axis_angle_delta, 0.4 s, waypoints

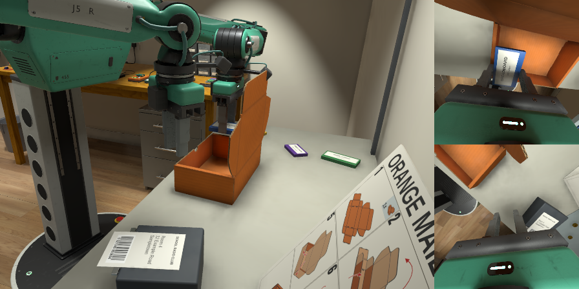R 627 -163 972, -2 0 -100, 96 -27 -2, 30. L 552 117 919, -1 -1 -100, 25 -97 0, 57. Base. Camera 1009 -572 1213, -53 75 -39, 81 59 3

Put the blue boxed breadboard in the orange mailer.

right position: 0.0 0.0 0.0
left position: 1.7 -2.3 -8.5; rotation: -0.20 -0.47 -0.86 0.8; gripper: 5.4
base: 0.0 0.0 0.0
